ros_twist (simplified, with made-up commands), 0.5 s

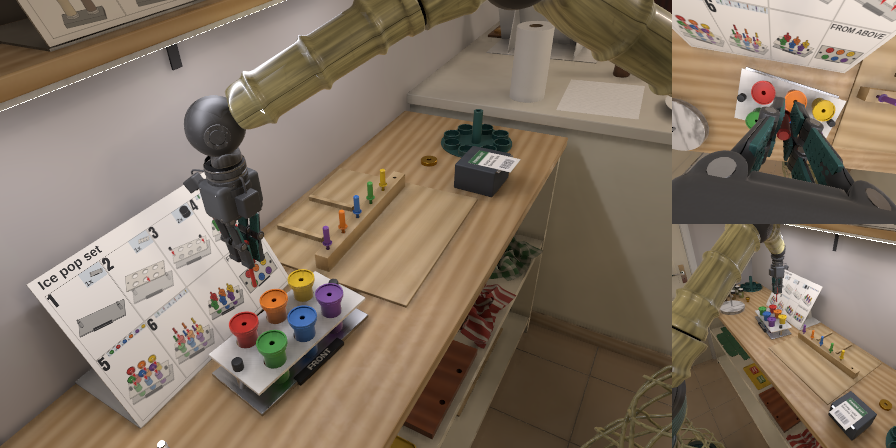R 886 115 1089, -1 -1 -100, -40 -92 1, 11. Base. Camera 492 711 1616, 29 -76 -58, -95 -30 -8

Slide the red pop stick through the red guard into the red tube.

twist: {linear: {x: 0.016, y: 0.077, z: -0.053}, angular: {x: 0.00, y: 0.00, z: 0.00}}
gripper: {position: 0.000}
cmd_vel: {linear: {x: 0.000, y: 0.000}, angular: {z: 0.000}}
